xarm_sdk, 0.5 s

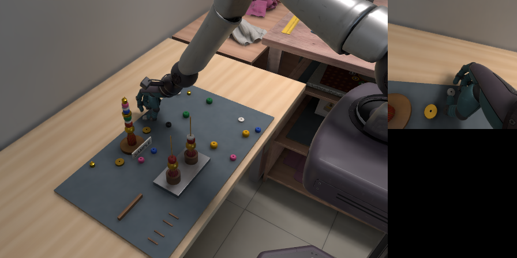R 702 -1 784, 9 32 -94, 96 -28 0, 17, tips 17 24 106, 17 69 108, 6 43 74, -10 40 66, -21 39 60. Base. Camera 60 566 1512, 45 -58 -68, -79 -61 -1
arm.set_servo_cartesian([701.5, -0.8, 784.3, -179.9, -19.5, 73.4])
arm.set_gripper_position(150)
arm.move_thumb(16.9, 24.3, 106.4)
arm.move_index(16.9, 69.0, 108.1)
arm.move_middle(6.3, 43.5, 74.2)
arm.move_ring(-9.7, 40.4, 66.2)
arm.move_little(-21.0, 38.8, 59.9)
base.move(0.0, 0.0, 0.0)

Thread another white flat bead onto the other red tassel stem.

arm.set_servo_cartesian([703.6, -1.1, 765.6, -179.9, -19.5, 73.4])
arm.set_gripper_position(79)
arm.move_thumb(17.9, 29.3, 106.4)
arm.move_index(17.6, 61.2, 107.9)
arm.move_middle(6.3, 43.5, 74.9)
arm.move_ring(-10.7, 40.4, 66.2)
arm.move_little(-21.2, 38.7, 60.0)
base.move(0.0, 0.2, 0.0)
